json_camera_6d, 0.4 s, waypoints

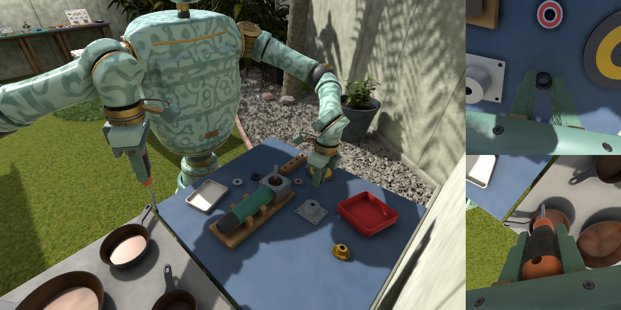R -189 32 510, 3 82 58, 13 57 -81, 30. L 277 83 779, 5 81 59, 74 -43 53, 19. Base. Camera 585, -5 -81 -58
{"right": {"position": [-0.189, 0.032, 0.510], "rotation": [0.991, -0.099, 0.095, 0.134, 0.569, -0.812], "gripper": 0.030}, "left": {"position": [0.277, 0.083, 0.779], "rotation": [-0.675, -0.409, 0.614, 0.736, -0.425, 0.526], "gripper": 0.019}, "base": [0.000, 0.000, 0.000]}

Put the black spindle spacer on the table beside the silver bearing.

{"right": {"position": [-0.189, 0.032, 0.510], "rotation": [0.991, -0.099, 0.095, 0.135, 0.569, -0.811], "gripper": 0.000}, "left": {"position": [0.279, 0.112, 0.800], "rotation": [-0.674, -0.400, 0.621, 0.737, -0.422, 0.528], "gripper": 0.000}, "base": [0.000, 0.000, 0.000]}
